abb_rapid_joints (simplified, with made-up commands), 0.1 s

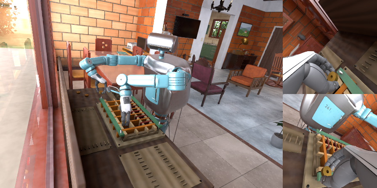R joints 102 14 -87 51 123 -100 -100, 549 -85 105, 0 0 -100, -78 63 0, 23, tips 16 26 124, 24 64 126, 7 63 125. L joints 121 43 -114 100 75 -103 135, 547 326 104, 0 0 -100, -16 -99 0, 23, tips 15 -28 124, 24 -66 125, 7 -67 126. Torso joints 204. Base. Camera 869 955 586, -50 -77 -40, -86 49 13
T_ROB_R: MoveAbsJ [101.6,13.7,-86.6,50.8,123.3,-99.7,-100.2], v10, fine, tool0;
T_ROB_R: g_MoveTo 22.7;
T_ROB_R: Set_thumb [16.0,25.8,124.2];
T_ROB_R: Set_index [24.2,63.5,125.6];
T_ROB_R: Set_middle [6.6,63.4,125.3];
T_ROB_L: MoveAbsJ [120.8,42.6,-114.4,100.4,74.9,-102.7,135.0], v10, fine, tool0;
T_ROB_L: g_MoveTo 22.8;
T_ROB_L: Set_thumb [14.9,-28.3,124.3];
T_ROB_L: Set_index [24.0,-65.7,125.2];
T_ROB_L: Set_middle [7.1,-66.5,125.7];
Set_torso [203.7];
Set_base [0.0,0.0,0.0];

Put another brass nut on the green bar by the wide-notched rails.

T_ROB_R: MoveAbsJ [101.6,13.9,-86.6,50.9,123.4,-99.8,-100.3], v50, fine, tool0;
T_ROB_R: g_MoveTo 7.8;
T_ROB_R: Set_thumb [16.5,36.4,121.4];
T_ROB_R: Set_index [23.4,58.6,124.3];
T_ROB_R: Set_middle [6.4,58.5,123.4];
T_ROB_L: MoveAbsJ [120.8,42.4,-114.3,100.4,74.9,-102.9,135.2], v150, fine, tool0;
T_ROB_L: g_MoveTo 7.9;
T_ROB_L: Set_thumb [15.8,-38.7,121.8];
T_ROB_L: Set_index [23.6,-60.8,123.5];
T_ROB_L: Set_middle [6.9,-61.2,124.1];
Set_base [6.4,28.9,-2.4];
